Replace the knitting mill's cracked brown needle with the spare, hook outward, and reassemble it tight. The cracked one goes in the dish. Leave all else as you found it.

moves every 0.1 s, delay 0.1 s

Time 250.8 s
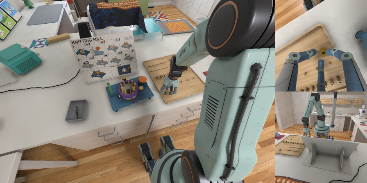C557 R552653352500600500424500565031t500477647i521512646m479512647e547523297

R499505500
R500507500i500500501
hold
R501504500i497498500
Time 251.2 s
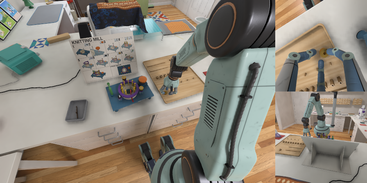C557 R552654352500600500424500565032t500477647i522513647m479512647e547524298

hold
Ri497498500
R500500501
R500497500i497498499
R500494500
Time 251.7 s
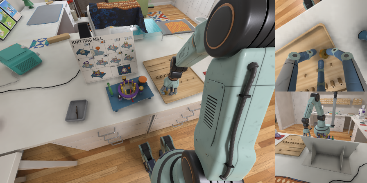C557 R552654352500600500424500565031t500477647i521512647m479512647e547523298

R502493501
R504495502i500501500
R506497502i501501500
R507497502
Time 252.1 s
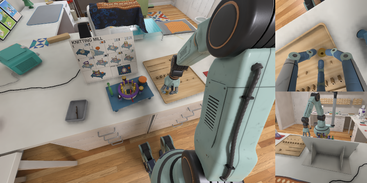C557 R553652352500600500424500565030t500477647i519511646m479512647e548523297

R505495502
R501493501500498500500
R498493499500484500500
R496494498500468500500
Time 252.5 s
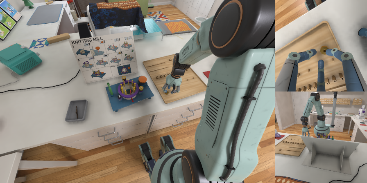C557 R554650353500600500421500562030t500477647i520512646m479512647e548522295

R495495498500461500500
R494496498500461500500
R495496498500464500500
R496496498500468500500
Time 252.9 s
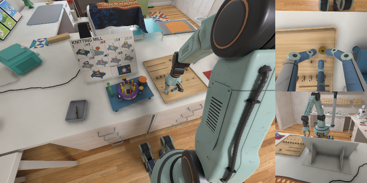C557 R552647352500600500400500503030t500477647i520512646m479512647e547520293

R497497499500478500500
R498499499500488500500
R499500500500495500500
hold
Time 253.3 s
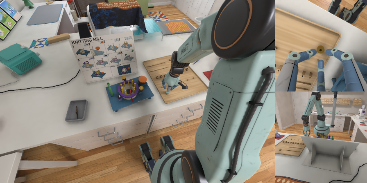C557 R551646351500600500402500481030t500477647i520512646m479512647e547520292

hold
hold
R501508501t500497500i503501500m498502500
R502517501
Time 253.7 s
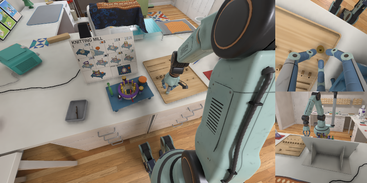C557 R551649352500600500402500480033t500475647i521512646m479512647e547520294

R501520501
R500517500i501501500
R500510500
hold
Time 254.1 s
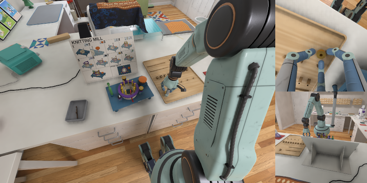C557 R552655352500600500402500480036t500474647i523513646m478513647e547524298

hold
hold
Rt500505500i496498500m504497500
hold
Rt500505500i496498500m505497500
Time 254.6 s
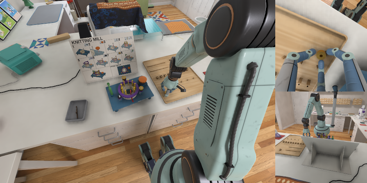C557 R552655352500600500402500480030t500477647i520512646m480512647e547524298

Rt500505500i496497500m505497500
Rt500505500i496497500m505497500
Rt500500499i496497500m501500500
Rt500503498i496498498m505497497
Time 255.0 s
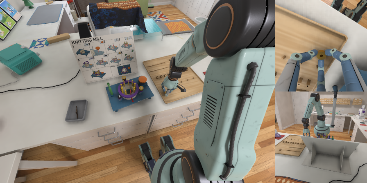C557 R552655352500600500402500480024t500480647i518510647m483510648e547524298

Rt500508496i491495495m510494494
Rt500509497i491495495m511494495
hold
hold
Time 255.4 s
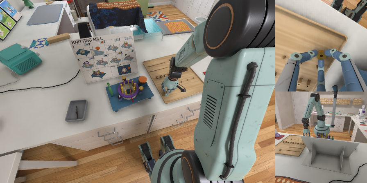C557 R552655352500600500402500480022t500481646i517510646m484509646e547524298

Rm509495495
hold
hold
R498487499
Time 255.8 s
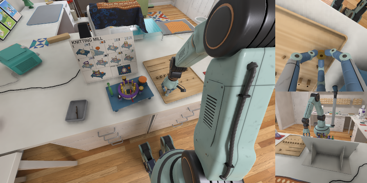C557 R552655352500600500402500480022t500481646i517510646m484509646e547524298

R494473498
R481466494
R466465491
R456465489t500508496i489494494m510494495
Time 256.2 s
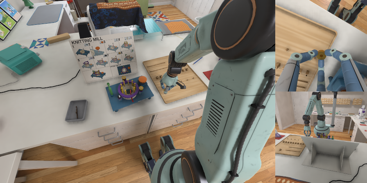C557 R543641349501600501402501481022t500481646i517510646m484509646e544517288

R453465487499500501500t500510496i488493494m511493495
R452465487t500511495i486492493m513492494
R451466487
R449471486
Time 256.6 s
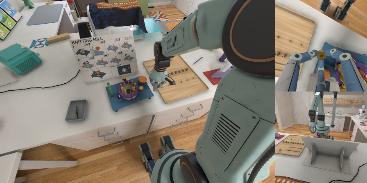C557 R522626344500600500402500481021t500482646i517510646m484509646e541512276

R447476485
R444484485
R442491484
R445497485
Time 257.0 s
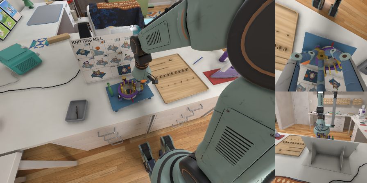C557 R498618337500600500402500481021t500482646i517510646m484509646e538512273

R449499486
R456501488
R464502490
R474502493
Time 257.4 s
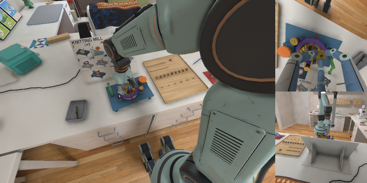C557 R478618331500600500402500481021t500482646i517510646m484509646e531514276

R482502496
R489501497500500500500
R495500499
R498500499
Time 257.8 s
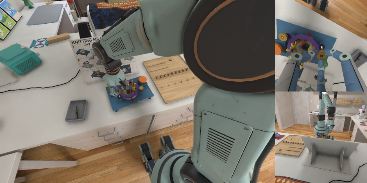C557 R474619330500600500402500481021t500482646i517510646m484509646e528515277

hold
hold
hold
R500507501
R499514502
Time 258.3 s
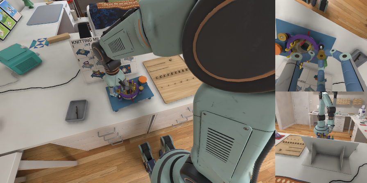C557 R473619330500600500402500481021t500482646i517510646m484509646e528515278

R499517502m513494494
R500516501
R500514500
R500511500t500508497i489493494m511494495
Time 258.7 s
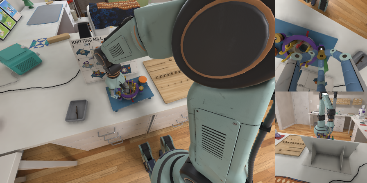C557 R473626331500600500402500481021t500482646i517510646m484509646e525517280

Rt500507497i491494495m509495495
Ri490494495m509495496
R500500500
Rm508495496
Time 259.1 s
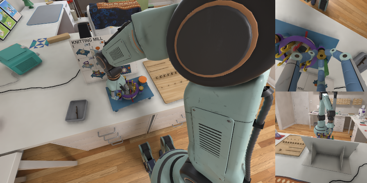C557 R473628331500600500402500481021t500481646i518509646m485509646e525517281

hold
R500502500
R500504500
R500504501
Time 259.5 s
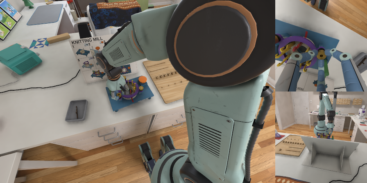C557 R473629331500600500402500481021t500481646i518510646m485509647e525518281

R500504501500503500500
R500502501500517500500
R500501501500533500500i487494494m509494495
R500502501500541500500t500509496i486494493m510493495
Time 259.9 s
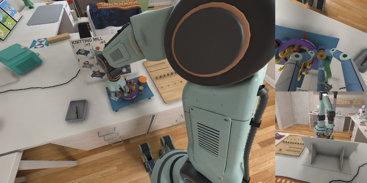C557 R473630331500600500400500506021t500481646i518509646m485509646e524518281

R500501500500539500500t500510495i484493492m511492494
R500501501500525500500
hold
R499501501500502500500i485494493
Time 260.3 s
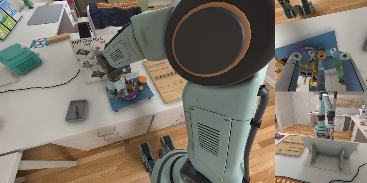C557 R473630331500600500409500542021t500481646i518509646m485509646e525518281

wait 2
Rt500508497i489495495m508495496
Rt500503499i496498499m503498499
Rt500499500i501501500m499501500
Rt500497500i503502500m497502500
Rt500496500i503502500m497502500
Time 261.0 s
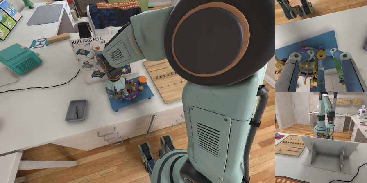C557 R473630331500600500409500542025t500479646i520510646m484509646e524518281

R500501500
Rt500499500i500501500m497502500
Rt500499500i500501500m497502500
R500499500
R500495500
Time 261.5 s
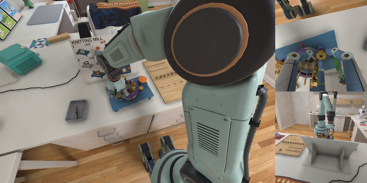C557 R473630331500600500409500542031t500476646i521511646m480512646e524518281

R500490499i501501500
R500488499m499500500
R500490500
R500494500
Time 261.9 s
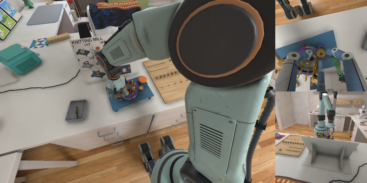C557 R473626331500600500409500542033t500475646i522512646m479512646e526517280

hold
hold
hold
Rt500512500i490495500m510495500
hold
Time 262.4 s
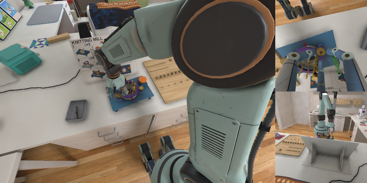C557 R473625331500600500409500542033t500476646i522512646m479512646e526517280

Rt500508500i490495500m510495500
Rt500503498i495497498m505497498
Rt500502500i497498500m502498500
Rt500503500i497498499m503498499
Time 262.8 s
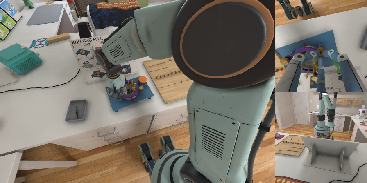C557 R473625331500600500409500542009t500487646i511507646m489506646e526517280

Rt500505498i494496497m506496497
Rt500501499i498499499m502499499
Rt500498501i502501502m498501502
Ri503502502m497502502
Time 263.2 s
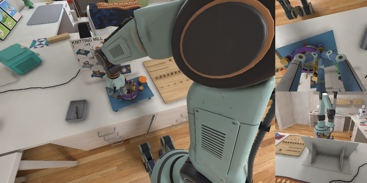C557 R473625331500600500409500542005t500489646i509505646m491505646e526517280

hold
hold
R500506500
R500511500500503500500
R499508500500522500500
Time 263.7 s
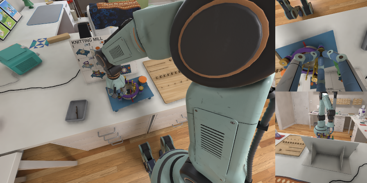C557 R473627331500600500410500544008t500488646i510506646m490506646e525517280

R499505500500543500500
R499505500500552500500
R499505500500554499500
R499505500500554499500
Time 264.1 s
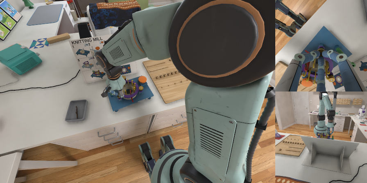C557 R473627331500600500460500592008t500488646i510506646m490506646e525517281

R499505501500554500500i500500501m500501501
R499505501500554500500
R499505501500554500500i500501501m500501501
R499505500500554500500t500500501
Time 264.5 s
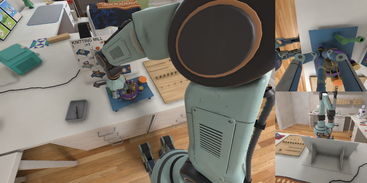C557 R473627331500600500547500588006t500488646i510504646m490506646e525517281

R499505500500554500500m499501501
R499505500500554499500i501503501
R499505501500554499500i501503501m499500501
R499505501500555500500t500498501
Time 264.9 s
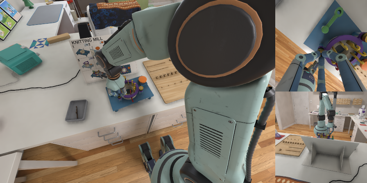C557 R473627331500600500593500536006t500490646i510505646m490507646e525517281

R499505501500555500500
R499505501500554499500t500497501i502503501m499499501
R499504501500550499500m499498501
R499500501500531500500i502503501
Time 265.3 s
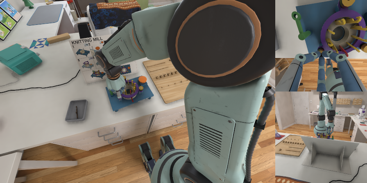C557 R473627331500600499591500460007t500489646i510506646m490508647e525517281

R500496501501508500500t500497502i502502502m498497501
R500496500501478500500t500499501i500500501
R500498499500453501500t500501499i499498499m500500499
R500499500500442501500i499498499m501501499
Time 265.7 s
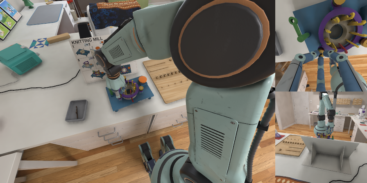C557 R473626331500600500599500485010t500487647i511507648m488505647e526517280

R500500501500441500500
R500500500500440500500
R500500500500441501500
R500500500500441501500
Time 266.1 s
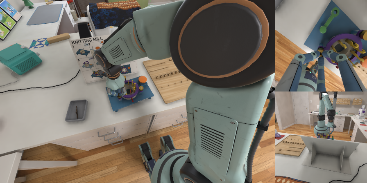C557 R473626331500600500566500575008t500488646i511506647m489506647e526517280

R500500500500441500500
R500500500500440500500
R500500500500441501500
R500500500500441501500
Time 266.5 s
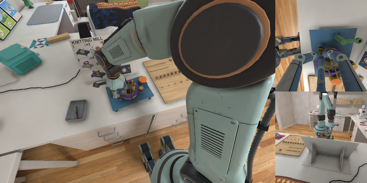C557 R473626331500600500493500600008t500488646i511506647m489506647e526517280

R500500500500441500500
R500500500500440500500
R500500500500440500500
R500500500500441500500
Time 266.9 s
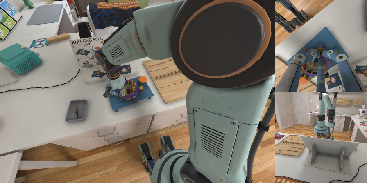C557 R473626331500600500418500557008t500488646i511506647m489506647e526517280

R499500500500441501500
R500500500500441501500
R500500500500440500500
R500500500500440500500
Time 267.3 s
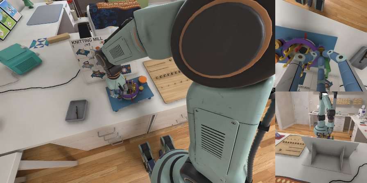C557 R473626331500600500408500461008t500488646i511506647m489506647e526517280

R500500500500441500500
R500500500500441501500
R500500500500440501500
R500500500500441500500
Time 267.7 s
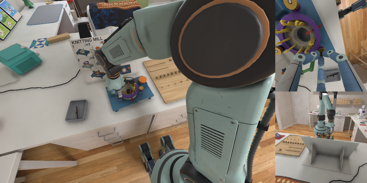C557 R473626331500600500463499407008t500488646i511506647m489506647e526517280

R500500500500441500500
R500500500500440501500
R500501500500444501500
R500505500501466500500
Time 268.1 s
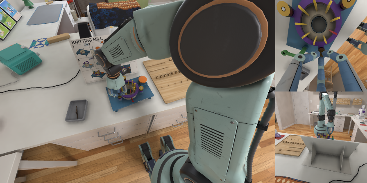C557 R473626331500600499547500412008t500488646i511506647m489506647e526517280

R500508500500487500500
R500506500
R500505500
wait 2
R500505500500526500500
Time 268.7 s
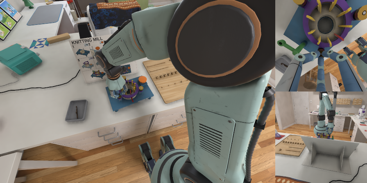C557 R473627331500600500557500418008t500488646i510506646m489506646e525517281

R500505500500550500500m501501501
R499505500500559500500
R499505500500561499500i500502501
R500505500500561499500
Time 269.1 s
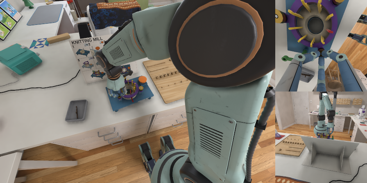C557 R473627331500600500480500402007t500488646i511504646m491506646e525517281

R500505500500560499500i499503501
R500505501500561500500m498500501
R499505501500561500500i499504501
R499505501499561499500
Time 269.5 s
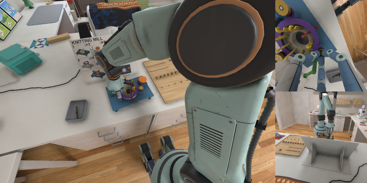C557 R473627331500600500416500445007t500488646i511504646m491506646e525517280

R499505501499561499500i498505502m497500502
R499505501500561499500
R499505501500561499500i498506502m496501502
R499505501500561500500
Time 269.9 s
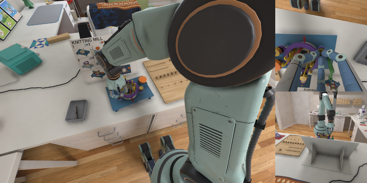C557 R473627331500600500405500531007t500487647i510503646m491505646e525517281

R500505501500560500500t500502500i499507502m496502502
R500505501500561499500i499508502
R500505501500561499500m496503502
R500505501500560499500t500502499i500509502
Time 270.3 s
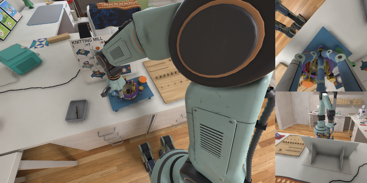C557 R473627331500600500465500594006t500487647i509504646m490505646e525517280

R500505502500561499500m496503502
R500505502500561499500t500502498i501509501
R500505502500561500500i501510502
R500505501500561500500i503509502m497504502
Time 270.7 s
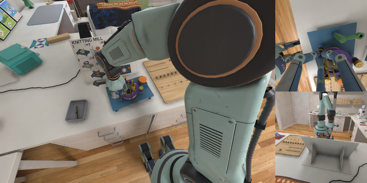C557 R473628331500600500551500586007t500487647i508507646m489505646e525517281

R500505501499560500500t500503499m497504503
R501505501499561499500t500503499i504505502
R501505501500561499500t500501500
R500505500500561499500t500499501i504504503
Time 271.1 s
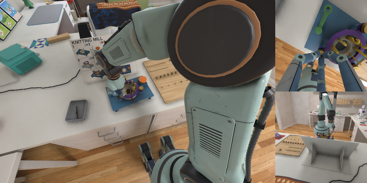C557 R473628331500600500599500514007t500490646i508509646m490506646e525517281

R500504500500557500500i505503503
R500500500500536500500
R500497500500509500500i505502502m495500502
R500496500500478500500i504501502
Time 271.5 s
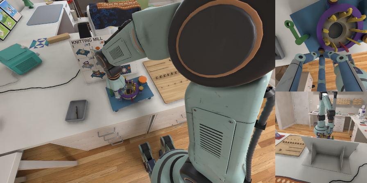C557 R473627331500600500588500452011t500488647i510511648m489509648e526517280

R500498500500454500500i500496499m501498499
R500499500500443500500i498495498m503498498
R500500500500440501500
R500500500500440501500
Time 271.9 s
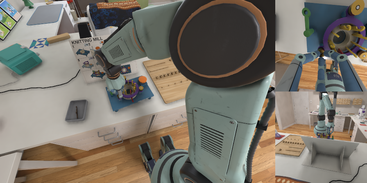C557 R473626331500600500598500518010t500488647i512508647m488507647e526517280

R500500500500441501500i499499500
R500500500500441500500
R500500500500441500500
R500500500500441501500
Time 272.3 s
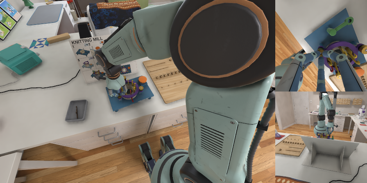C557 R473626331500600500548500588008t500488647i510507647m489506647e526517280

R500500500500440501500
R500500500500440500500
R500500500500440500500
R500500500500441501500
